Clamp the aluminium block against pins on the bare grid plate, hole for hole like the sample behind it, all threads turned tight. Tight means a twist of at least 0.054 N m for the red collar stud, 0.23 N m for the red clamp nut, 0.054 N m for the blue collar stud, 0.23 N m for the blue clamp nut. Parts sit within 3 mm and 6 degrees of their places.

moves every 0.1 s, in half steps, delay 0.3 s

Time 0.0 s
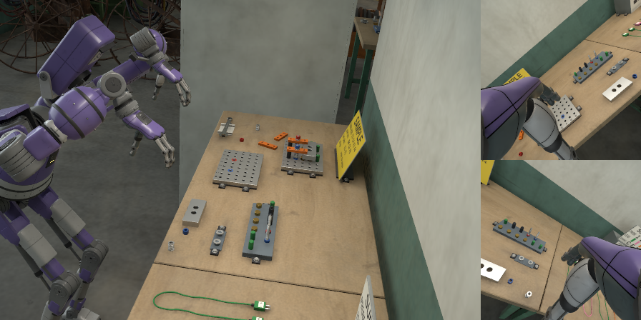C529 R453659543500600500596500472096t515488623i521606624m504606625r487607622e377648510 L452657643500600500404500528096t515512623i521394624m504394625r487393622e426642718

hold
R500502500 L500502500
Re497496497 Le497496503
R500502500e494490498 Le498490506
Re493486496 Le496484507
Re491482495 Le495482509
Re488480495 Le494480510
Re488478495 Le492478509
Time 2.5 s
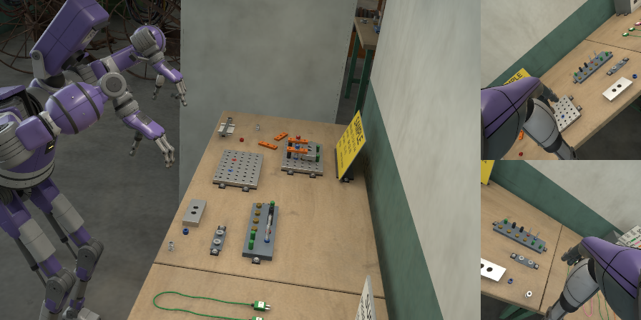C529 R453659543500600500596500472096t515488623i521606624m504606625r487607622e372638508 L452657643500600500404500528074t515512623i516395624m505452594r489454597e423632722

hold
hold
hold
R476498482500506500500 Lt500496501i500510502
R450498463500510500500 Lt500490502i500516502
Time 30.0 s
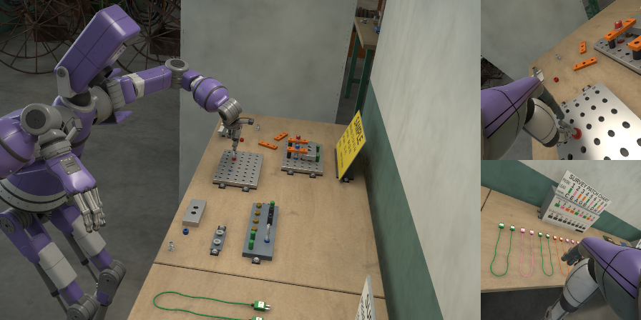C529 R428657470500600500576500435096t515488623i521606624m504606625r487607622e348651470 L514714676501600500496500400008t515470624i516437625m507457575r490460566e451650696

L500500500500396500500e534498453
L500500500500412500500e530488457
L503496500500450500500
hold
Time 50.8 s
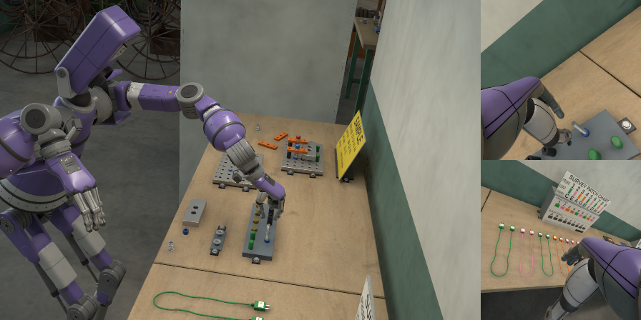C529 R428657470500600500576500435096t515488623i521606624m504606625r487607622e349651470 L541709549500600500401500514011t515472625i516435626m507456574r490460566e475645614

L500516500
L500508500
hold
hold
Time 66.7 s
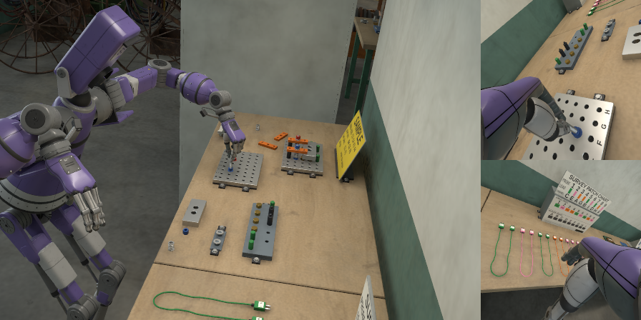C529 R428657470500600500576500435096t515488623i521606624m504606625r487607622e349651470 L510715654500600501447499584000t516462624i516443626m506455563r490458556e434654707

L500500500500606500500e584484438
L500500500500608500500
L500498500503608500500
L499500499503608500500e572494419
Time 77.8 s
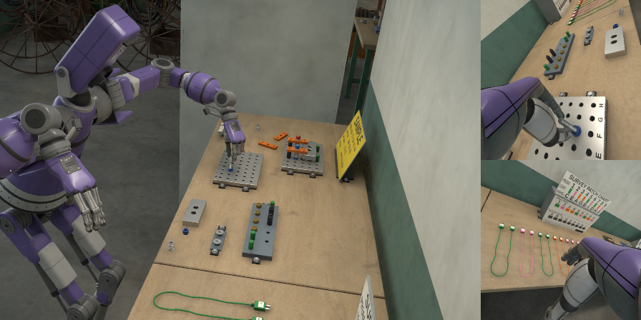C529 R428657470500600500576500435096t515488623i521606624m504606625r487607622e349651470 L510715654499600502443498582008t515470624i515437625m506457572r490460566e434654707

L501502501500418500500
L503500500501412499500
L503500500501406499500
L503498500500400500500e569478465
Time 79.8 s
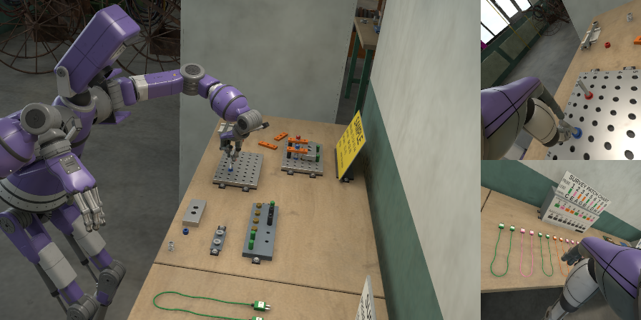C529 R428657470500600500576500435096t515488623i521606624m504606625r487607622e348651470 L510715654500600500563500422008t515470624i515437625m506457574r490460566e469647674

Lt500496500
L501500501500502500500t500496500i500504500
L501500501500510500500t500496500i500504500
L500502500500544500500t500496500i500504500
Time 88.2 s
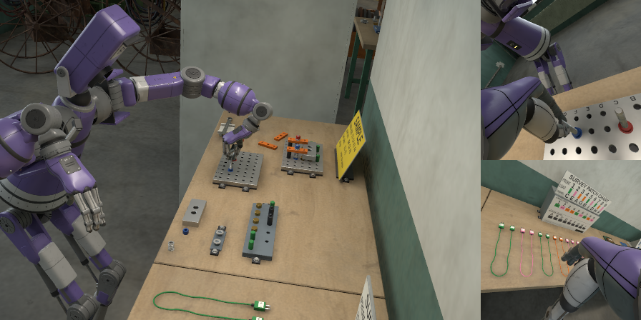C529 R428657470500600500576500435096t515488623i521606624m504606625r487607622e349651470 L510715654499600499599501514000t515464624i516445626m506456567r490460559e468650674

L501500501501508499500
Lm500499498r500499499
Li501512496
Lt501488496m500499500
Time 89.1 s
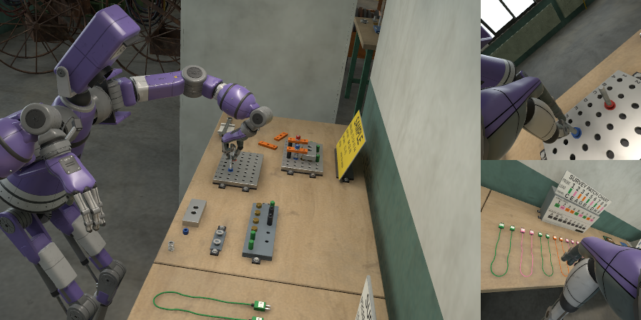C529 R428657470500600500576500435096t515488623i521606624m504606625r487607622e349651470 L510715654500600500596500473000t515465624i516441627m506458571r490458556e470648671

Li504487497r500500504
Li503491498m501490499
Lt500499500i502497499m501498499
L500500500500472500500t500493501i501505500m500506499
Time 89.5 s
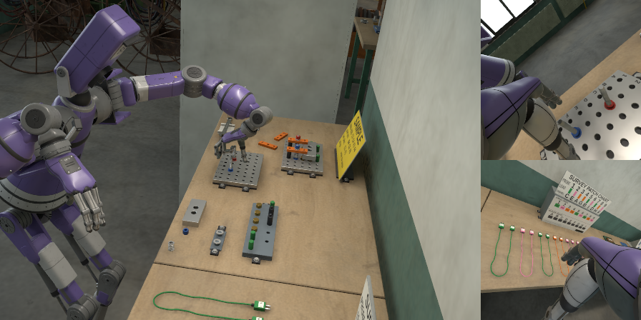C529 R428657470500600500576500435096t515488623i521606624m504606625r487607622e349651470 L510715654500600500596500473095t515510624i521401626m505399626r490460564e470648671

L500500500500428500500t500488501i500511500m500511500
L501500501500398500500t500486500m500512500e486512528
L500500503500392500500t500488500i500505498m500512500
L500500500500394500500t500488500i500506499m500512500
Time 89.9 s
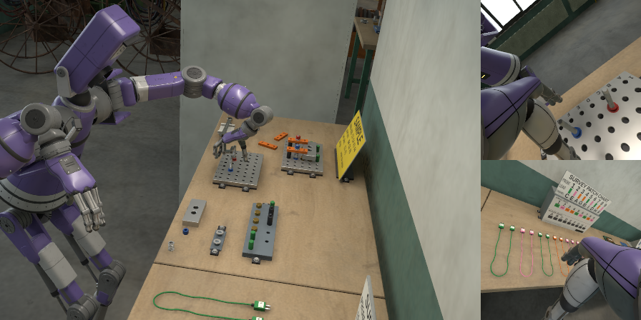C529 R428657470500600500576500435096t515488623i521606624m504606625r487607622e349651470 L510715654500600500599500488092t515507624i524402627m506398625r490460566e470648671

L500500500500392500500t500486500i500512500m500512500e448498571
L500500500499392499500t500487500i500513500m500512500
L499500501499394499500t500489500i500512500m500512500
L499500501499392499500t500491500i500512500m500512500e420502578
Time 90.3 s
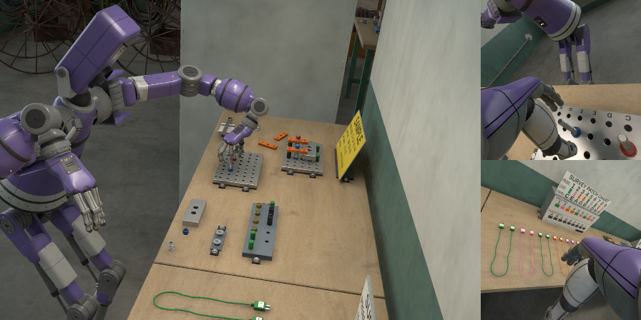C529 R428657470500600500576500435096t515488623i521606624m504606625r487607622e349651470 L510716654500600501576500565063t515490624i523412625m506414625r490460566e465651680

L500498500499390499500t500501500i500501500m500501500
L499498499499394499500t500494499i500503500m500503499r500500499
L497500500499406499500t500498500i500504500m500503500r500500501
L499500499499412499500t500497500i500505500r500500501
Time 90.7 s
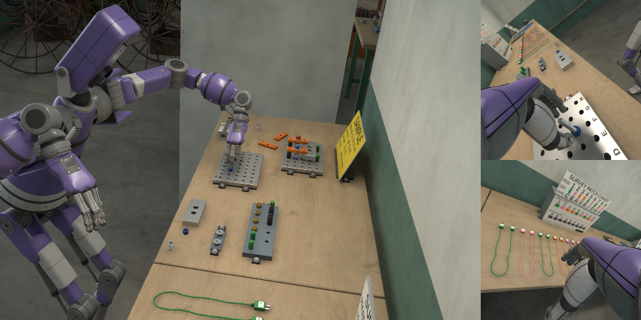C529 R428657470500600500576500435096t515488623i521606624m504606625r487607622e349651470 L510716654499600501494499600034t515477624i524428625m506429625r490460566e445651700

L500500497500416500500i500501500m500501500
L500498497500422500500t500492498i500504499m500503499r500500498
L499500499500422500500t500499500i500501500m500501500r500500499
L500500500500420500500t500495499i500504499m500503499r500500499
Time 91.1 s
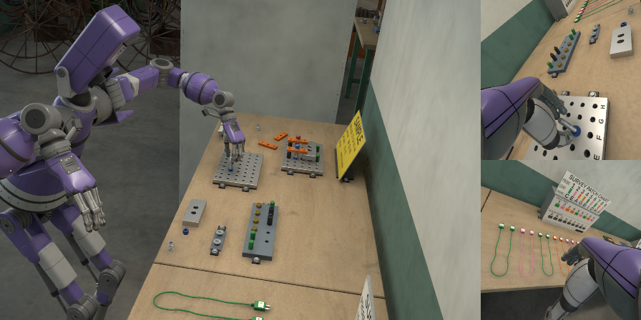C529 R428657470500600500576500435096t515488623i521606624m504606625r487607622e349651470 L510716654499600501438499579029t515475624i524431625m506431625r490460566e434654707

L503500500499420499500t500504501i500499500m500499500r500500501
L503500500500414497500t500503501
L501500501501408499500
L503498500500398500500
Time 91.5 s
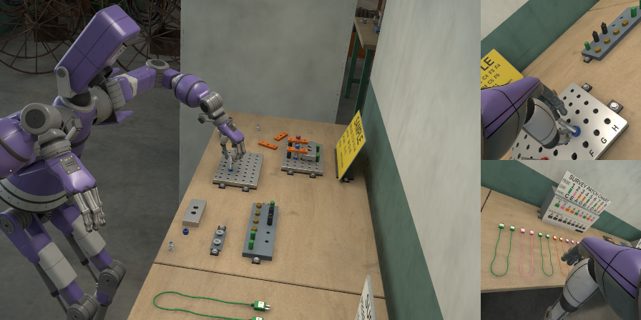C529 R428657470500600500576500435096t515488623i521606624m504606625r487607622e349651470 L510716654499600500403499523022t515471623i524434625m506434624r490460565e430655709

L501500499500396500500m500500501e584474451
L500500500501394501500
L501498501501390501500
L500502500501388501500e581480424
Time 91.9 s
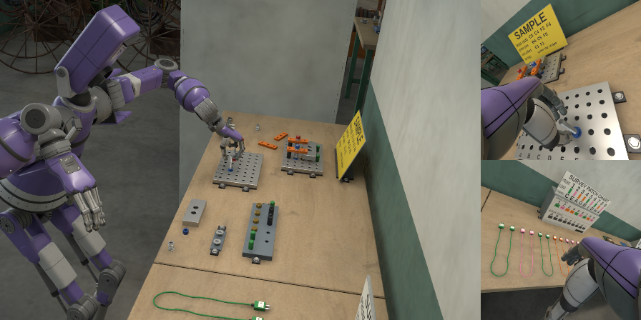C529 R428657470500600500576500435096t515488623i521606624m504606625r487607622e349651470 L510716654500600499408499460027t515474624i524432625m506432625r490460566e439654704

L500502500501392501500
L500498500501416501500
L499500499500460503500e522496472
hold
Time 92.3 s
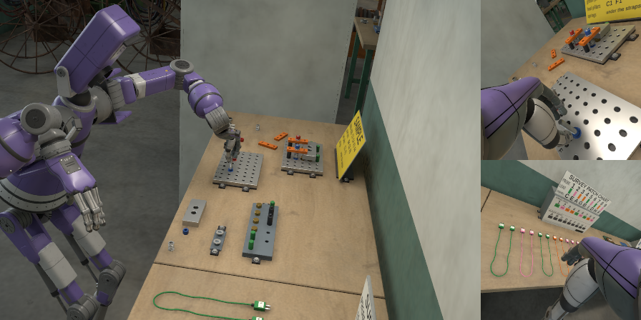C529 R428657470500600500576500435096t515488623i521606624m504606625r487607622e349651470 L510715654501600499467500406027t515474625i524432625m506432626r490460566e456649691

hold
hold
hold
hold
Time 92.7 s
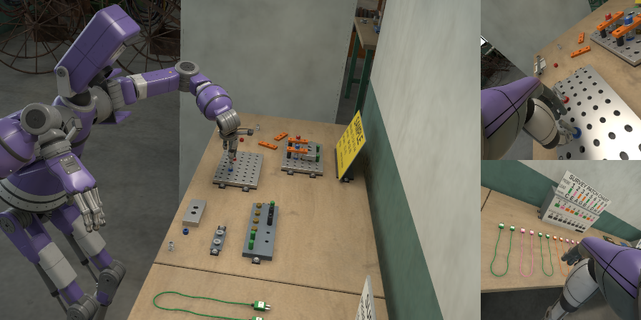C529 R428657470500600500576500435096t515488623i521606624m504606625r487607622e348651470 L510715654500600500494500400027t515474625i524432625m506432626r490460566e462648684

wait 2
L501518499
L501538499
L500548500
L501548501
L500536500
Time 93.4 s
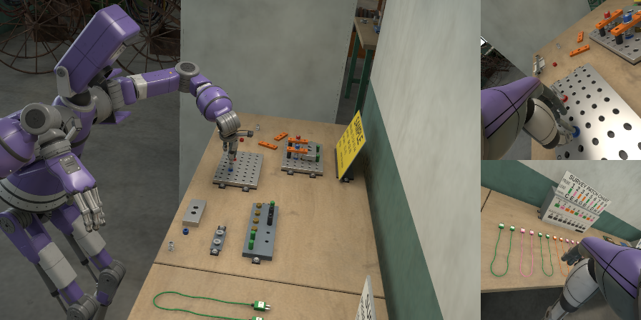C529 R428657470500600500576500435096t515488623i521606624m504606625r487607622e348651470 L510718654500600500494500400027t515474625i524432625m506432626r490460566e463648683

L500522500
L500512500
hold
L499504501501500501500
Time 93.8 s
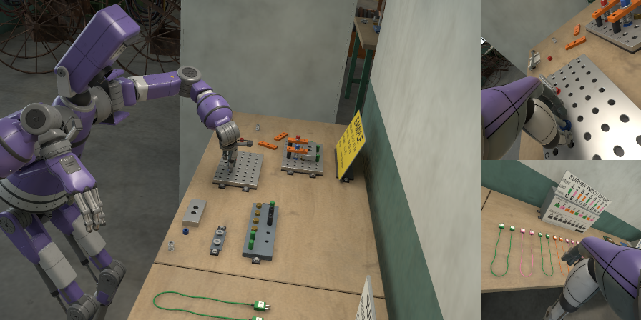C529 R428657470500600500576500435096t515488623i521606624m504606625r487607622e348651470 L511727654500600500494500400027t515474625i524432625m506432625r490460566e464653682

hold
hold
Lt500497500i500501501m500503500
L499504501500504500500t500495500i500503501m500505500
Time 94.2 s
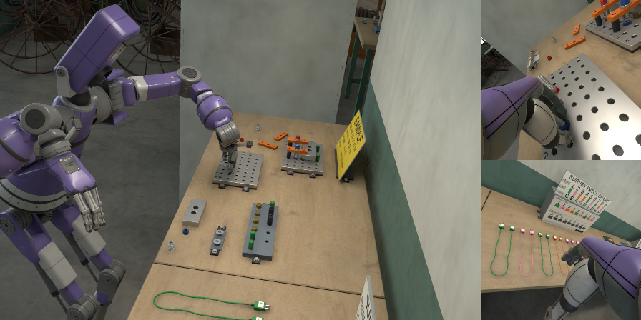C529 R428657470500600500576500435096t515488623i521606624m504606625r487607622e348651470 L511727654500600500494500400027t515474624i524432625m506432625r490460566e464653681

L500504500500506500500i500504500m500505500
L500506500501506501500t500494500i500506500m500505500
L500506500501506501500t500495500i500506500m500505500
L499506501500512500500t500495500i500506500m500505500
L500506503500544500500t500494500i500506500m500500499e482490524
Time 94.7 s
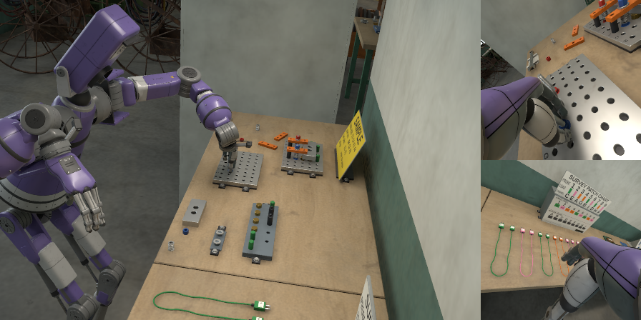C529 R427657470500600500576500435096t515488623i521606624m504606625r487607622e348651470 L511727654500600500492500400021t515471625i524434626m506437625r490460566e464653682

L500506503499580501500t500494499i500506499
L499506501501598501500t499499499i500506499
L497506503501604501500i500506500
L496506504500602500500t498491498i499502499m500503499r500500499
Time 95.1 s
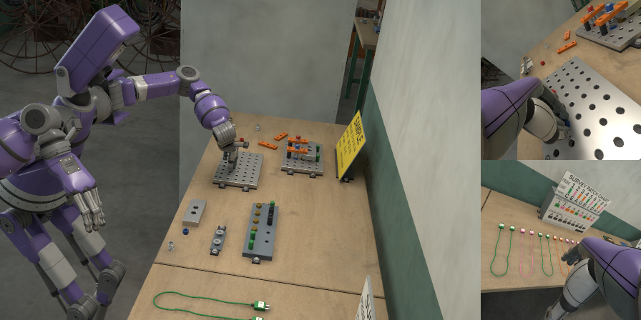C529 R428657470500600500576500435096t515488623i521606624m504606625r487607622e348651470 L511727654501600500476500403012t516468625i524441626m506440626r490460566e462652684

L495506503500602500500t498482495i499504498m500507498r500500497
L496506504500600500500t499475491i498506496m500509496
L499506507500598500500t497479492i498508496r500500497
L500504508500588500500t496482493i498507497m499509496r500500497
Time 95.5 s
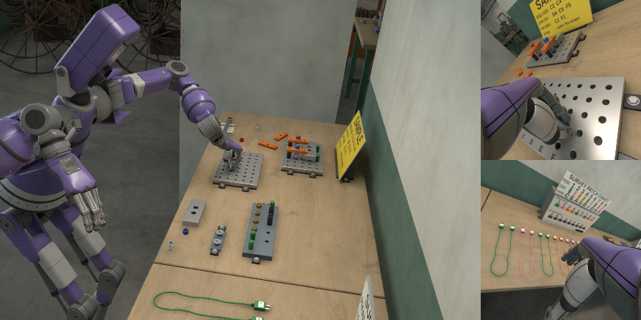C529 R428657470500600500576500435096t515488623i521606624m504606625r487607622e348651470 L511727653500600499411500454008t519466625i524446626m506440625r490460565e444654701

L502504507500578500500r500500497
L502504507501574499500t494483493r500500497
L503504508500568497500
L503504508499564499500t493483493r500499497
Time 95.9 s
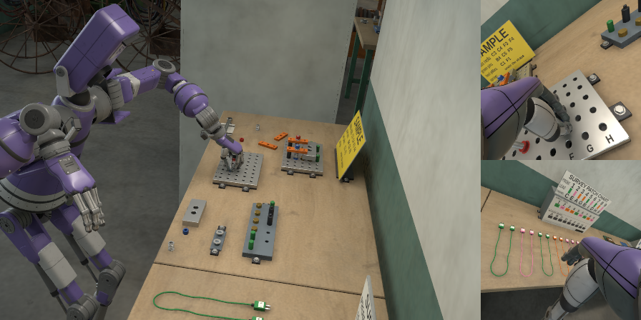C529 R427657470500600500576500435096t515488623i521606624m504606625r487607622e348651470 L510727653499600500401499515004t520462624i523446625m506440624r490460562e435655707

L506504508500566500500
L507504507501568499500
L507504507500570497500t492483493r500499499
L509504505499576499500
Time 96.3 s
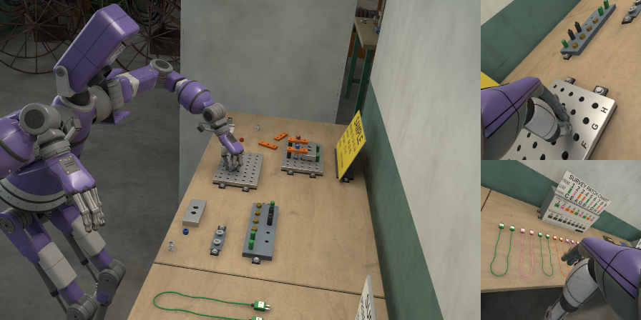C529 R427657470500600500576500435096t515488623i521606624m504606625r487607622e348651470 L509727653499600500422499563004t521462624i523446625m505440624r490460558e433656707

L509504505500588500500
L509504502499598499500t490483493r499499499
L510504501499602499500e583506434
L508504500500600497500e579504429
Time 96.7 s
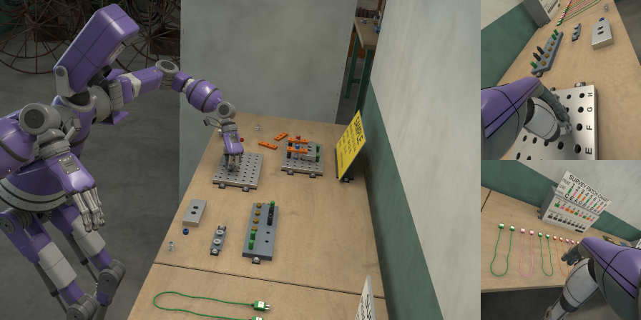C529 R427657470501600500576500435096t515488623i521606624m504606625r487607622e348651470 L509727653499600500466499594004t521462624i523446625m505440624r490458557e441655703

L510504498500600497500t497482493
L508504497500600500500
L507504495500602500500e558504420
L505504494500602500500e545498428
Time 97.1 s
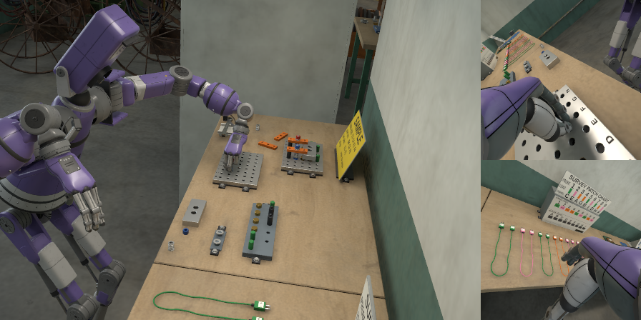C529 R427657470500600500576500435096t515488623i521606624m504606625r487607622e349651470 L509727654500600500539500592004t520462624i523446625m505440625r489457556e456656691

L504504496500604500500t492485494i498510496m501506498e532496440
L504504496500586500500t493486494i498509496m501506497
L505504494500550500500
hold
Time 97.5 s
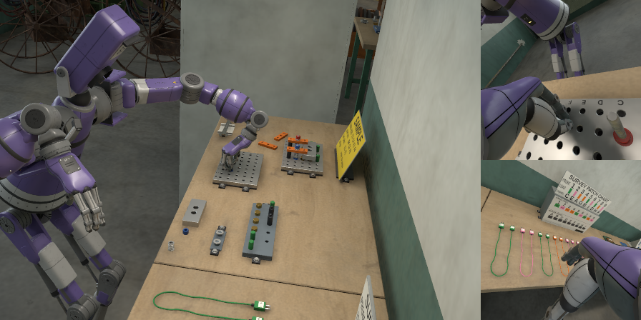C529 R427657470500600500576500435096t515488623i521606624m504606625r487607622e349651470 L510727654500600500592500540000t524458623i523445625m505442624r489457556e468657675

hold
Lt495490496
Lt494495498i499506498m500504499r501500502
Lt491507502i500497500m500497501r501501505
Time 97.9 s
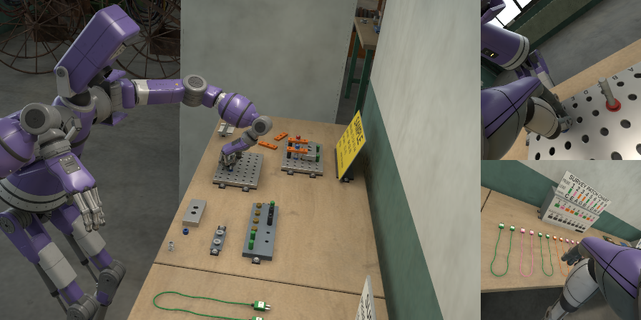C529 R427657470500600500576500435096t515488623i521606624m504606625r487607622e349651470 L510727654499600501600501501000t525455621i523445625m506442623r489457556e471657670

Lt490517503i501489501m500491502r500500507
Lt489520503i501488500m500490501r500503507
Lt487523503i500489500m500493501r500502506
Lt491514501i500492501
Lt494511501
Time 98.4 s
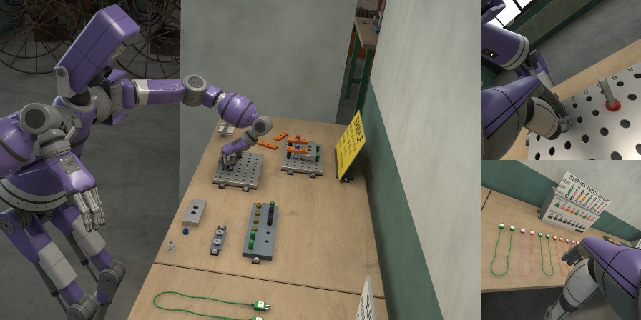C529 R427657470500600500576500435096t515488623i521606624m504606625r487607622e349651470 L510727654499600501600501501001t525456621i523442625m506438625r490458560e471657670

Lt498505501i500499501
L499500501t502497500
L499494501t503494500
L500486500t503495500i500499500
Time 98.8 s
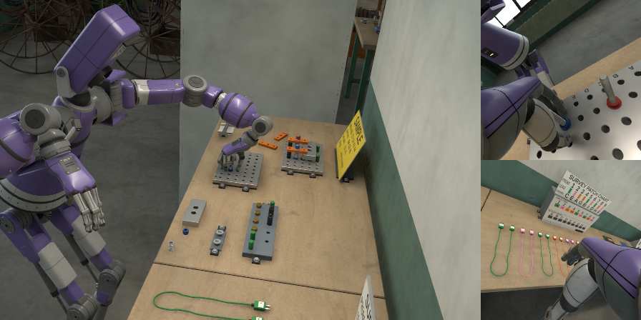C529 R427657470500600500576500435096t515488623i521606624m504606625r487607622e348651470 L511727654500600500600500501032t512479624i524431625m506432625r490460566e471657669

L500482500499496499500i500501500m500501500
L500488500500462500500
L500496500500420500500i500501500e482500532
L500500500500398500500
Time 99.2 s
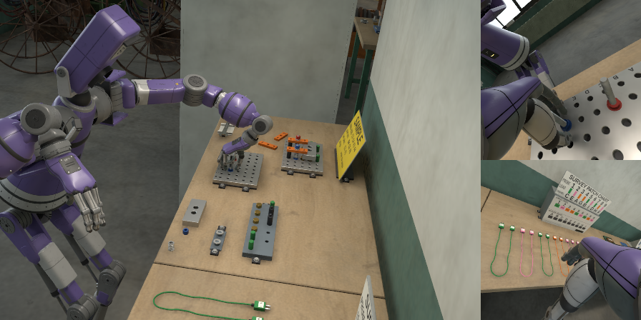C529 R428657470500600500576500435096t515488623i521606624m504606625r487607622e349651470 L511725654500600500600500501029t514475625i524431626m506431625r490460566e470656671

L500498500500390500500
L499500501500390500500e444496578
L499500501499390499500
L500498500499390499500
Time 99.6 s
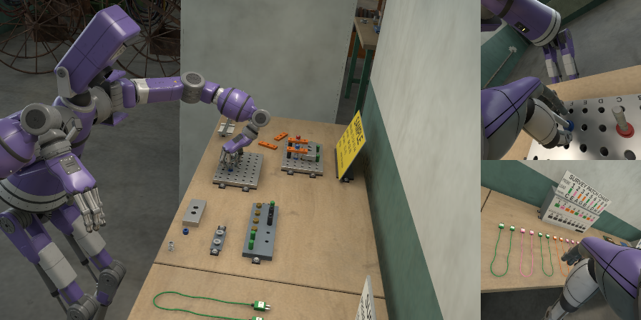C529 R428657470500600500576500435096t515488623i521606624m504606625r487607622e349651470 L511724654500600501587500549027t515474625i524432626m506432625r490460566e467656677

L500498500499390499500
L500500500499396499500
L500500500499402499500
L500500500499408499500
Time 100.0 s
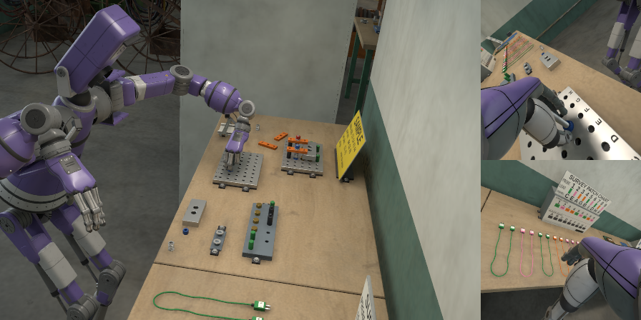C529 R428657470500600500576500435096t515488623i521606624m504606625r487607622e348651470 L511724654499600501512499599027t515474625i524432626m506432625r490460566e448655698

L499498499500420497500
L499498499499430499500
L500500497499432499500
L499500499500428500500
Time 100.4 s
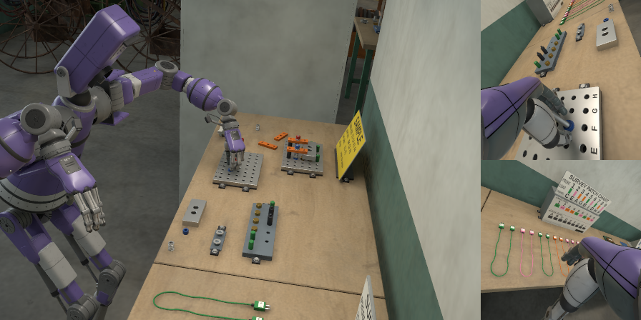C529 R428657470500600500576500435096t515488623i521606624m504606625r487607622e348651470 L511725654499600501449499586027t515474625i524432626m506432625r490460566e437656705

L500500500500430500500
L501500501500424500500
L503500500500418500500
L503500500501410499500e546492479
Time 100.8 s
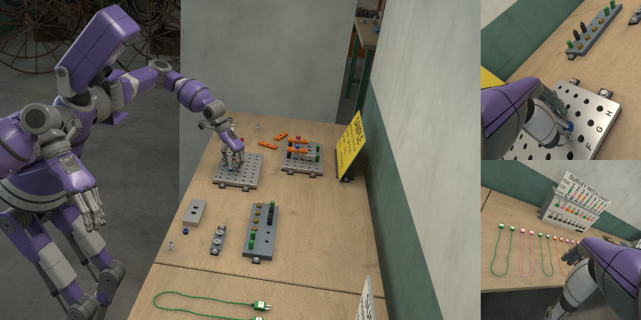C529 R428657470500600500576500435096t515488623i521606624m504606625r487607622e349651470 L510724654499600500413499549027t515474625i524432626m506432625r490460566e432656708

L503500500501402499500
L503496500501400499500e575486454
L500478500500434500500
L501450501500474500500
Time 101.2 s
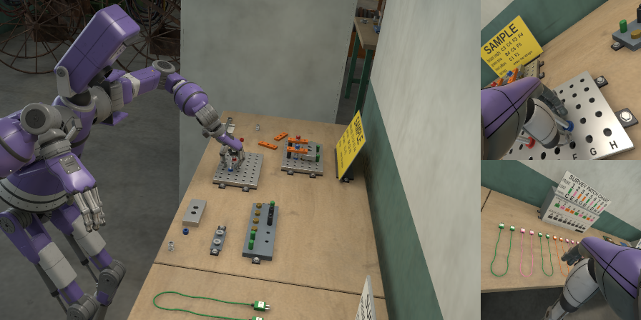C529 R428657470500600500576500435096t515488623i521606624m504606625r487607622e348650470 L510724654500600500402500480027t515474625i524432626m506432625r490460566e441655703

L499438507501488501500
L499440513501490501500
L500462508501492501500
L501486501
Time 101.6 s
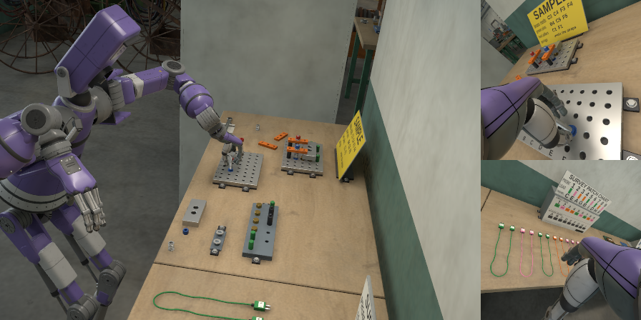C529 R428657470500600500576500435096t515488623i521606624m504606625r487607622e349651470 L511717654500600499418500443027t515474625i524432626m506432625r490460566e446652700

hold
hold
L500498506500484500500
L500496508500470500500
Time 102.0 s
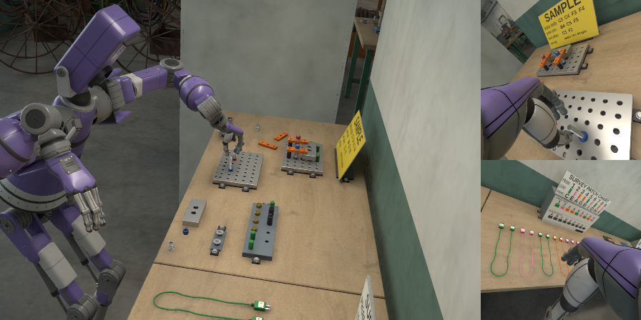C529 R428657470500600500576500435096t515488623i521606624m504606625r487607622e348651470 L511710655500600500421500439027t515474625i524432626m506432625r490460566e445651700

L502494510500464500500e522486485
L503494511500462500500
L502496513500462500500
L501498514500464500500
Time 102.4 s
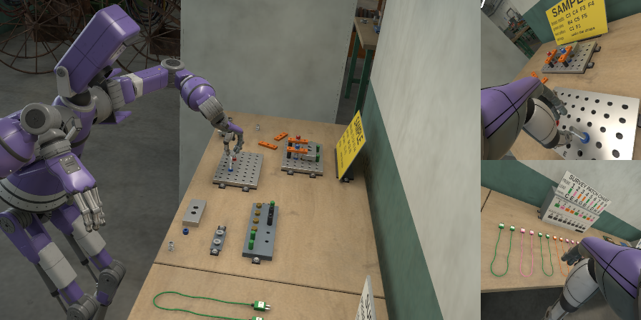C529 R428657470500600500576500435096t515488623i521606624m504606625r487607622e349651470 L511710657500600500431500428027t515474625i524432626m506432625r490460566e449650698

L501498514500464500500
L502498515500464500500
L502500515501464501500
L502500513501464501500
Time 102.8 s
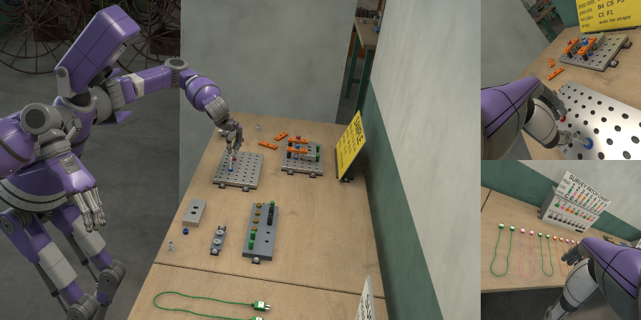C529 R428657470500600500576500435096t515488623i521606624m504606625r487607622e349651470 L511709659500600500451500413027t515474625i524432626m506432625r490460566e452649695

L504498514500462500500
L502498515500464500500
L502498515500464500500e511492488
L501498514500464500500
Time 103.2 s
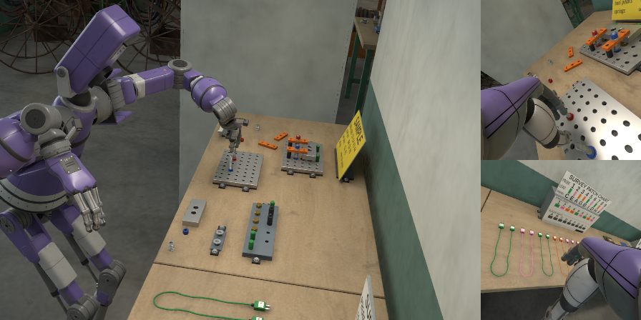C529 R428657470500600500576500435096t515488623i521606624m504606625r487607622e349651470 L512708663500600500480500402027t515474625i524432626m506432625r490460566e456649691

L502498515500464500500
L502500515500464500500
L502498515500464500500
L501500514500464500500e513494485
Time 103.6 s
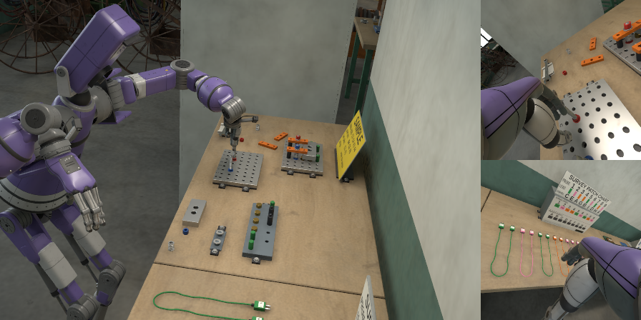C529 R428657470500600500576500435096t515488623i521606624m504606625r487607622e348651470 L512708666500600500509500400027t515474625i524432626m506432625r490460566e459648688

L501500514501464501500e510486485
L502498515500464500500e510484485
L504498514500464500500e510490485
L502498515500464500500e513496485
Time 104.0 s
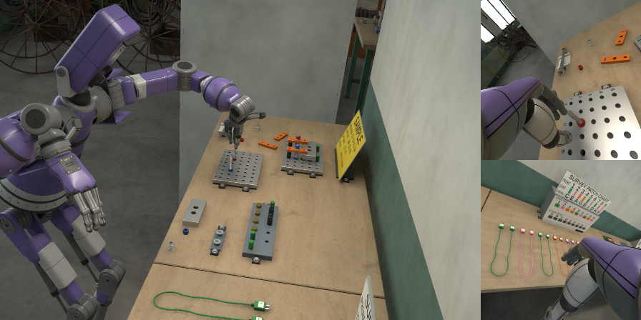C529 R428657470500600500576500435096t515488623i521606624m504606625r487607622e348651470 L512708669500600500533500405027t515474625i524432626m506432625r490460566e460648686

L502500515500462500500
L502500513500464500500
L501504511500464500500e510494485
L501510511500468500500
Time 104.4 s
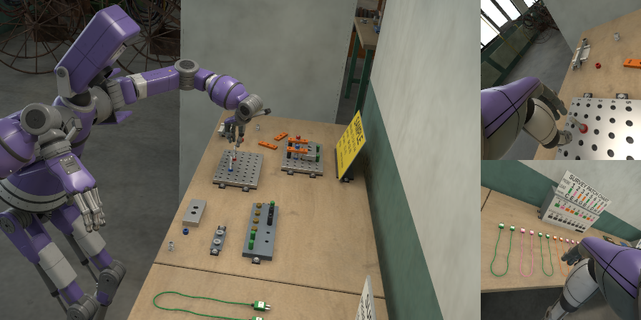C529 R428657470500600500576500435096t515488623i521606624m504606625r487607622e349651470 L513708673500600500561500420027t515474625i524432626m506432625r490460566e463646682

L502528510501480499500
L500546506
L500532503
hold
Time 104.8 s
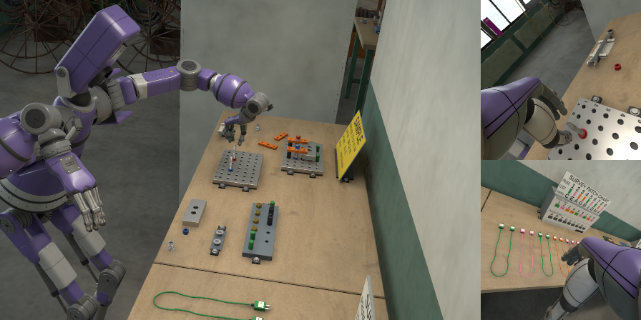C529 R428657470500600500576500435096t515488623i521606624m504606625r487607622e349651470 L513708675500600500577500437027t515474625i524432626m506432625r490460566e465646680

hold
hold
L500520500
L500540500
L500550500
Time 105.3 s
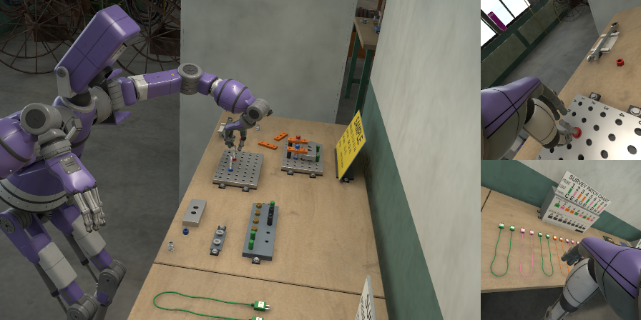C529 R428657470500600500576500435096t515488623i521606624m504606625r487607622e349651470 L513715676500600500579500439027t515474625i524432626m506432625r490460566e465649680

L500548500499500501500
L500538500
L500524500
L500510500
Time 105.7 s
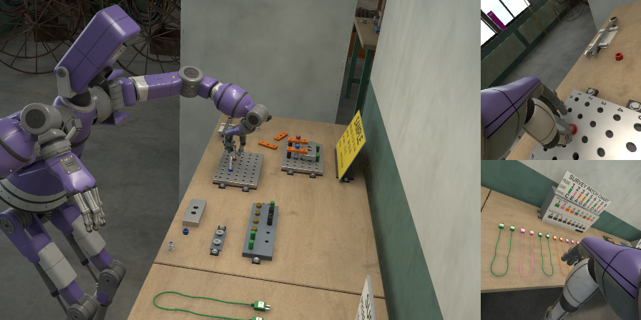C529 R428657470500600500576500435096t515488623i521606624m504606625r487607622e349651470 L513722676500600500579500439027t515474625i524432626m506432625r490460566e466652679

hold
hold
L499504501500502500500t500497500i500504500m500503500
L499504501500506500500t500494500i500506500m500505500
